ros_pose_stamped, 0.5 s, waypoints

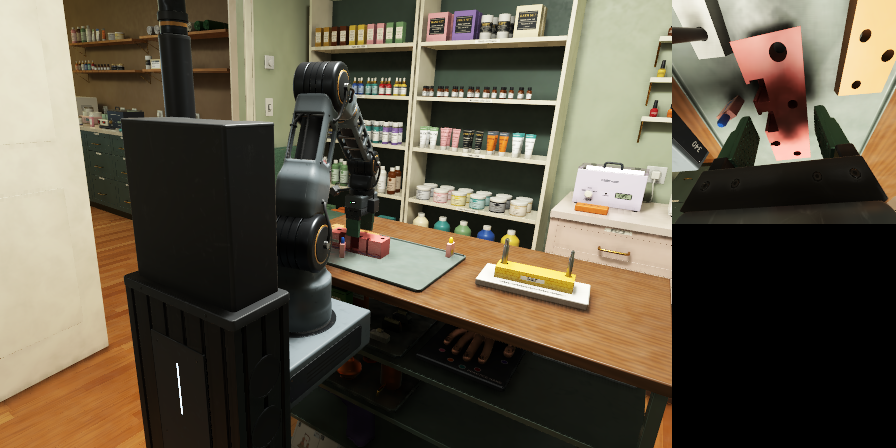R 453 115 70, 0 0 -100, 100 5 0, 69. Base. Camera -559 -492 432, 79 54 -28, 57 -82 3
pose: {position: {x: 0.4534, y: 0.1155, z: 0.0704}, orientation: {x: -0.688, y: -0.726, z: -0.002, w: 0.001}}
gripper: {position: 0.0685}
base: {forward: 0.0000, left: 0.0000, turn_left: 0.000}

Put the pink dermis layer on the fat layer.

pose: {position: {x: 0.4535, y: 0.1151, z: 0.0447}, orientation: {x: -0.688, y: -0.725, z: -0.002, w: 0.002}}
base: {forward: 0.0000, left: -0.0002, turn_left: 0.000}
